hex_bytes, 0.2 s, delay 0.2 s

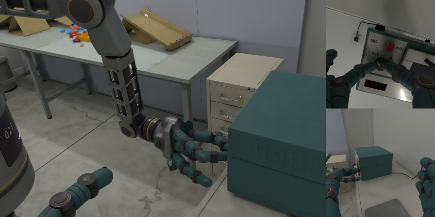R -85 363 293, 83 7 56, 56 -1 -83, 202, tips 0 -119 232, 37 116 235, 0 116 235, -37 116 235. L 118 575 689, 82 -2 -57, 55 27 79, 23, tips 0 27 231, 37 -124 232, 0 -24 234, -37 -142 224. Camera 677, -5 51 86, 99 11 0

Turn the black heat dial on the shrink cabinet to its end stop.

8008018008008008000008008008008008008008008008008008008008038078037FE80B89FF61800800800800800800800800800800800800
